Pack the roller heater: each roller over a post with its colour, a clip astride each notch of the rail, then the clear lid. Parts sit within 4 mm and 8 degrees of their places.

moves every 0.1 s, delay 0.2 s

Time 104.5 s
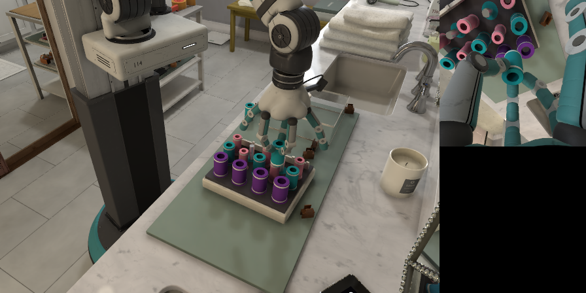C538 R535616404500600500459500409023t500480646i591470645m512516646r489515647l407470644e474497464

R507524522501505500500l502501501
R502522509
R499513503
hold
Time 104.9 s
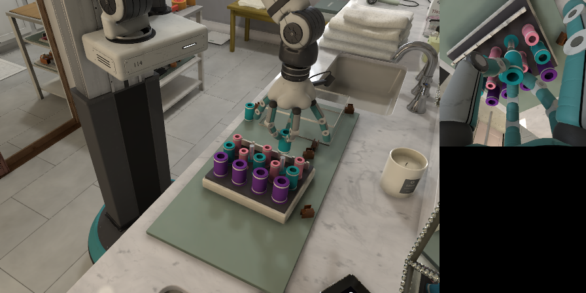C538 R541625419500600500449499414023t500480646i590471645m512516646r489515647l410471645e479498468

R499499500
hold
hold
hold
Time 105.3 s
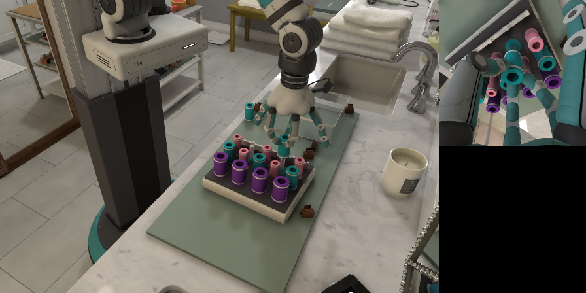C538 R541627420500600500449500414023t500480646i590471645m512516646r489515647l411471645e479498467

R498500500
R498502500
R498504500
R498506500m491490493
R498510500
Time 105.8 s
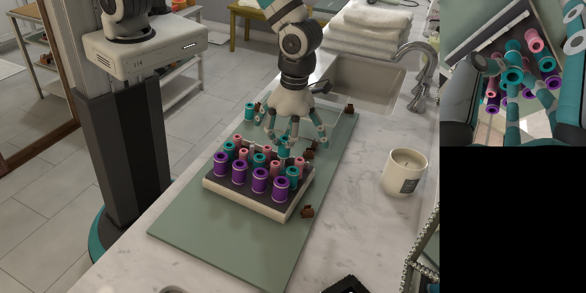C538 R541628420500600500449500414023t500480646i590471645m512516646r489515647l411471645e480499467

R498514500
R499517500
R499519500
R499515500
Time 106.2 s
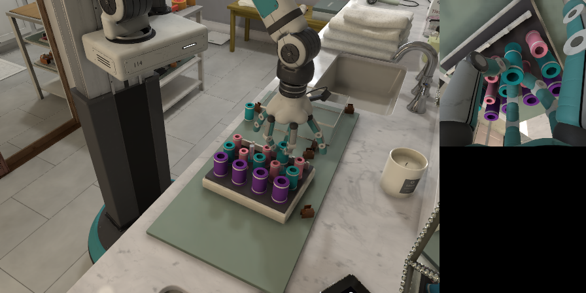C538 R541634420500600500449500414023t500481646i590471645m512516646r489515647l411471645e482502465

R499508500
R498503500
hold
hold
